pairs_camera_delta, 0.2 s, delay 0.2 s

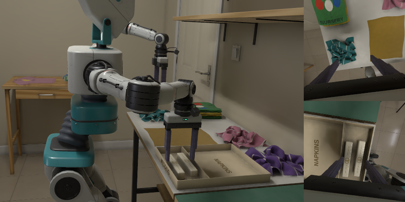R 104 207 1140, -5 97 23, -97 1 -23, 85. L 40 -77 1686, -5 97 23, 23 24 -94, 128. Base. Camera 513, 5 -97 -23

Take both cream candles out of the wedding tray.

R: position x=+0 y=+7 z=+1 rotation rx=+0.1 ry=+0.0 rz=-0.1 | L: position x=+0 y=+0 z=+0 | base forward=+0 left=+0 turn_left=+0.0
